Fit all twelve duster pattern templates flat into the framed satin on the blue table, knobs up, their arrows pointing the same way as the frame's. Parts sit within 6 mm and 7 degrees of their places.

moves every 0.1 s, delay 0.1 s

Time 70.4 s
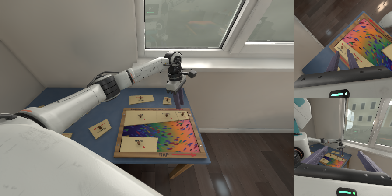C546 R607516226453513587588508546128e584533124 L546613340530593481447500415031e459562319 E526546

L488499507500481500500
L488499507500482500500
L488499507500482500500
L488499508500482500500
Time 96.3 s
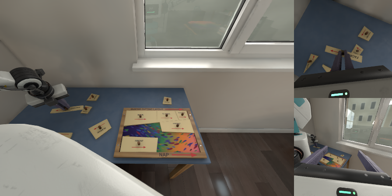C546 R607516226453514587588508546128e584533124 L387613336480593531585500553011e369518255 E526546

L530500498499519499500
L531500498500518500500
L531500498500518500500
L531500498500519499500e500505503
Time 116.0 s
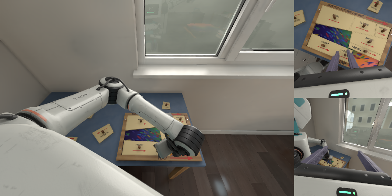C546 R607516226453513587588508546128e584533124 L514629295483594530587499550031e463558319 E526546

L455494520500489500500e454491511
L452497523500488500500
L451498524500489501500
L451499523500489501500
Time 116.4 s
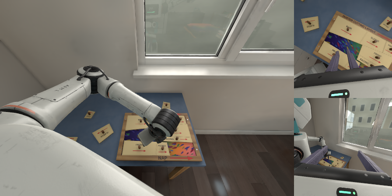C546 R607516226453513587588508546128e584533124 L495626304479594526577499564031e440555322 E526546

L451499523500488500500
L451499523499488500500
L451499523500489501500
L451500523500489501500e450486482
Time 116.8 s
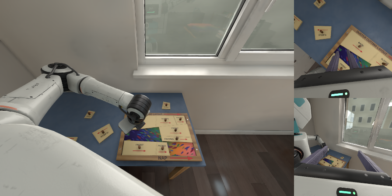C546 R607516226453513587588508546128e584533124 L473626314475595521564500576031e415551318 E526546

L451501523500488500500e452486478
L451500523500488500500e455491474
L451501522500489500500
L451501523500489500500
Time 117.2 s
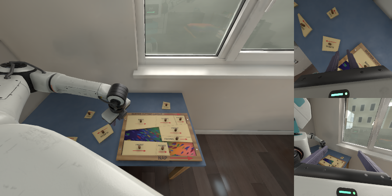C546 R607516226453513587588508546128e584533124 L451626324472595516550500587031e394546306 E526546

L451502523500489500500
L451502523500489500500
L451503522500489500500
L452503522500488500500
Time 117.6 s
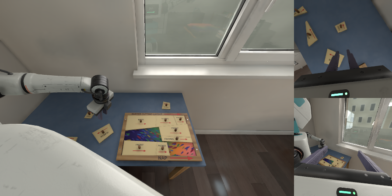C546 R607516226453513587588508546128e584533124 L432627333471595511536500593031e385542297 E526546

L452504523501488501500
L454507522501489501500
L461511518500491500500
L471513514500493500500
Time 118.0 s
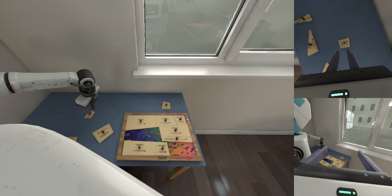C546 R607516226453513587588508546128e584533124 L408630343469595505517501598031e379540290 E526546

L482512509501496500500
L491510505
L496506502
L498503500
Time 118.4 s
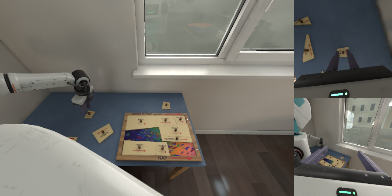C546 R607516226453513587588508546128e584533124 L401635347469595504512500599031e379541290 E526546

hold
L500501500500499500500
hold
hold
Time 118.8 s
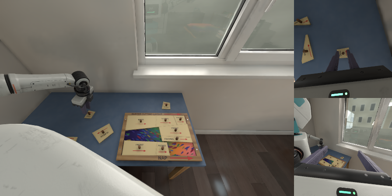C546 R607516226453513587588508546128e584533124 L401635347469595504512500599031e379541290 E526546

hold
L500507500
L500515500
L500518500
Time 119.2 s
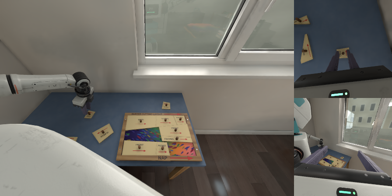C546 R607516226453513587588508546128e584533124 L401638347469595504512500599031e380542291 E526546

L499515500
L499508500
L500503500
hold
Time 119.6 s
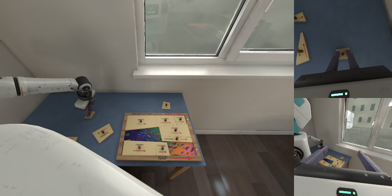C546 R607516226453513587588508546128e584533124 L401643347469595504512500599031e381543292 E526546

L500500500500500500468
hold
hold
hold
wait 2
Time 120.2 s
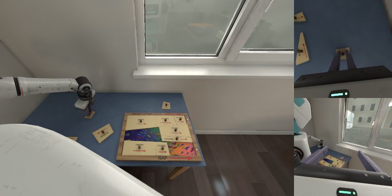C546 R607516226453513587588508546128e584533124 L401643347469595504512500599012e381543292 E526546

hold
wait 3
L500491500
L501481500500501500500
L503476499500502500500
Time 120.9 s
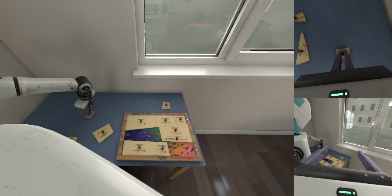C546 R607516226453514587588508546128e584533124 L401640347469595504512500599011e380542291 E526546

L505475498500504501500
L507479496499509501500
L509485496500514500500
L512490495500517500500
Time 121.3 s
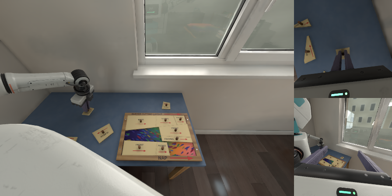C546 R607516226453513587588508546128e584533124 L403631346469595506519500598011e378540289 E526546

L514493494500518500500
L515496494500518500500
L515498493499518500500
L516498492499518500500
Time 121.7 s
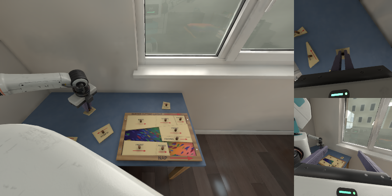C546 R607516226453513587588508546128e584533124 L409627343472595515548500588011e376538285 E526546

L517499492500518499500
L516499493500518499500
L515499493500518500500
L516499493500518500500
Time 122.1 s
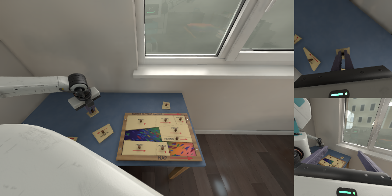C546 R607516226453513587588508546128e584533124 L416627340477595521568500573011e375537283 E526546

L517500492499518500500
L517499493500518499500
L516499493500518499500
L516500492500518500500
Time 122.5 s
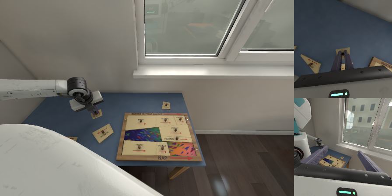C546 R607516226453513587588508546128e584533124 L424626337485595527587500549011e374536281 E526546

L516500492500518500500
L516500492500519500500
L516499492500519500500
L517499492500518500500
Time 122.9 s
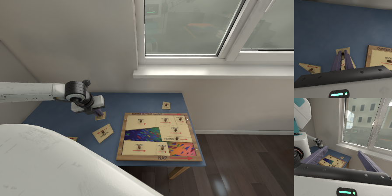C546 R607516226453513587588508546128e584533124 L430626334492595530597500525011e373536280 E526546

L517500492499518499500
L517501492499518499500
Re500500499 L516500492500518500500e499503498
L516500492500518500500
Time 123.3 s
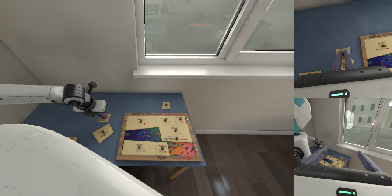C546 R607516226453513587588508546128e584533124 L438626330502595531600500494011e373536280 E526546

L516500492500518500500
L516501492500518500500
L517501492500518499500
L517501492500518499500
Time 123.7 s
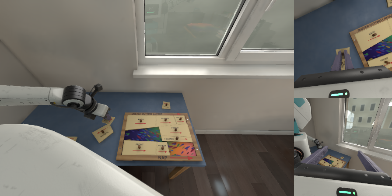C546 R607515226453513587588508546128e584532124 L446626326510595529594500466011e373536280 E526546

L517501492500518500500
L516501492500518500500
L516501492500518500500
L516501491500518500500
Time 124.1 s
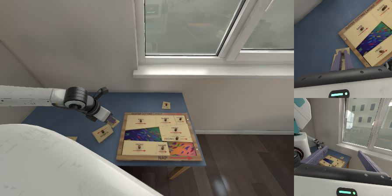C546 R607515226453513587588508546128e584532124 L453626323518595525581500442011e374537282 E526546

L516501491500518500500
L516502491500519500500
L516502492500519500500
L516502492499518499500
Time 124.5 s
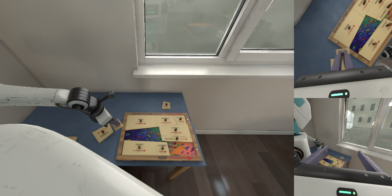C546 R607515226453513587588508546128e584532124 L460627319524595519561500421011e376539285 E526546

L516502492499518499500
L516502492500518500500e507503512
L516502492501518500500e509502514
L516503491500518500500
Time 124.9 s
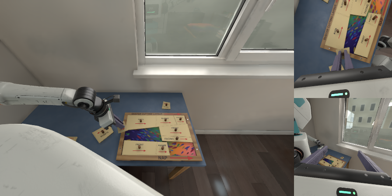C546 R607516226453513587588508546128e584533124 L467629315529595511537500407011e379541290 E526546

L515504491500517500500
L513505493500515500500
L511505494500512500500
L509505495500508500500
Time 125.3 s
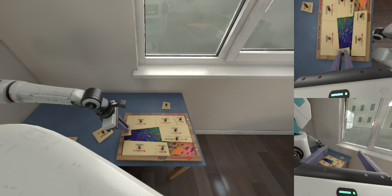C546 R607516226453513587588508546128e584533124 L474631312531595504513500401011e383543295 E526546

L507505496500504500500
L505504497500502500500
L503502499
hold
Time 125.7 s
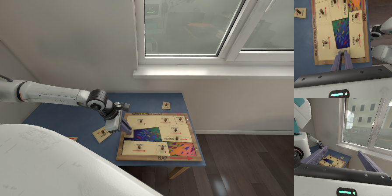C546 R607516226453513587588508546128e584533124 L476633310531595502507500400011e385545297 E526546

L500500500
hold
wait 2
L499505499
L499511499
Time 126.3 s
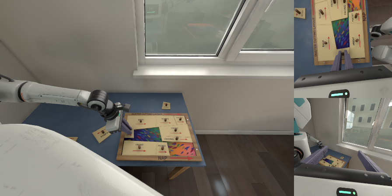C546 R607516226453513587588508546128e584533124 L477633310531595502507500400011e385545297 E526546

L499513499
L499513499
L500511500
L499509500
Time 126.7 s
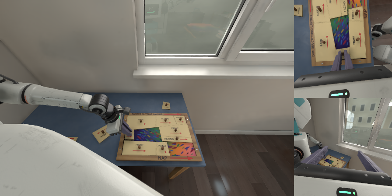C546 R607516226453513587588508546128e584533124 L476638310531595502507500400011e386547298 E526546

L497506499
L495503499
L496502500
L499501500500500500520
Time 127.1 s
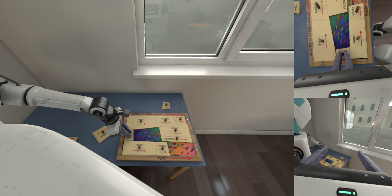C546 R607516226453513587588508546128e584533124 L475641310531595502507500400011e386547298 E526546

hold
hold
hold
hold
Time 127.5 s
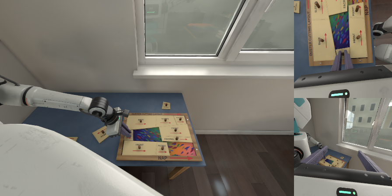C546 R607516226453513587588508546128e584533124 L475641310531595502507500400031e385547297 E526546

hold
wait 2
L499490500
L498480501500499500500
L492473502500496500500
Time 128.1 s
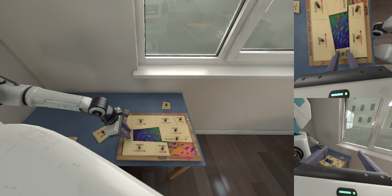C546 R607516226453513587588508546128e584533124 L474638309531595502507500400031e384545296 E526546

L483472502500492500500
L470478504500487500500
L459488506499484501500
L453495506499483501500
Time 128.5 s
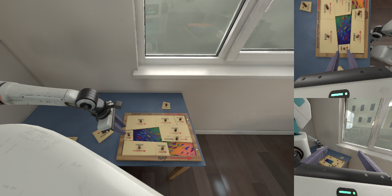C546 R607516226453513587588508546128e584533124 L464628311530595507522500403031e375538283 E526546

L449498506500482501500e480484453
L448498505500481501500
L449498504500481500500
L447500503499482501500
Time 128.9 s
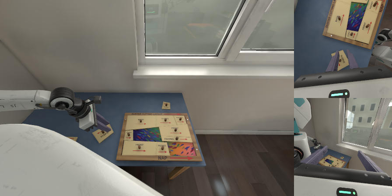C546 R607516226453513587588508546128e584533124 L442626313526595515549500413031e368530262 E526546

L447500503499482501500
L448499501500481501500e499488462
L448500500500481501500e500490464
L447500499499481501500e502491470
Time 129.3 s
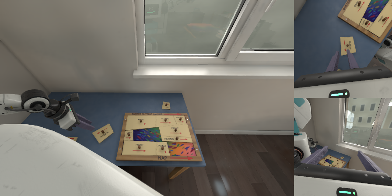C546 R607516226453513587588508546128e584532124 L419626314521596521571500430031e367524245 E526546

L447501498499481501500e503492474
L448501497500482501500e504493477
L448501496500482501500e504495480
L448502495499481501500e503497483
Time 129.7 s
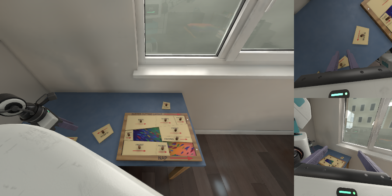C546 R607516226453513587588508546128e584533124 L396626313513596525588500453031e369521234 E526546

L448502494499481501500e503499486
L448503492499482501500e503499487
L448503490500482500500e502502490
L449504490500481500500e501503492
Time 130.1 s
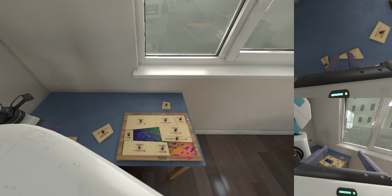C546 R607516226453513587588508546128e584532124 L372627310506596526598500480031e370521228 E526546

L450507490499481501500e500504496
L458511491499484501500
L468513493499488501500
L479512497500493501500
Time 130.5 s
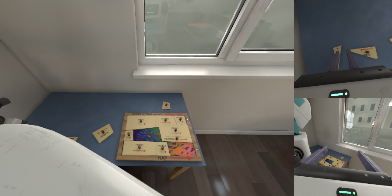C546 R607516226453513587588508546128e584533124 L353631305499597526600499506031e369524228 E526546

L489510499500497501500
L495506499
L498503500500499500500
hold
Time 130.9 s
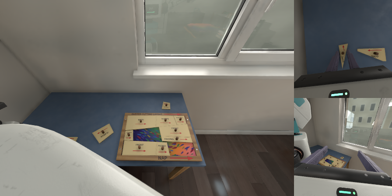C546 R607516226453513587588508546128e584533124 L348635305497597526599500511031e369526229 E526546

L500501500
hold
L500500500
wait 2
L500508500
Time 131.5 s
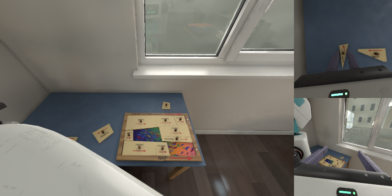C546 R607516226453513587588508546128e584533124 L348635305497597526599500511031e369526230 E526546

L500516500
L500518500
L500515500
L500509500
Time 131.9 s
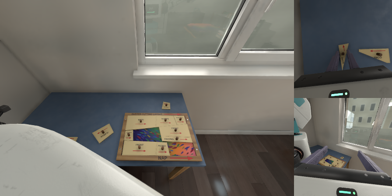C546 R607516226453513587588508546128e584533124 L348642305497597526599500511031e368529233 E526546

Le500503499
hold
L500500499500500500468
hold
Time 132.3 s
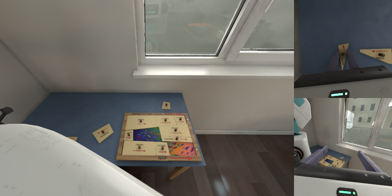C546 R607516226453513587588508546128e584532124 L348643305497597526599500511031e368529233 E526546

L500500500
hold
hold
hold
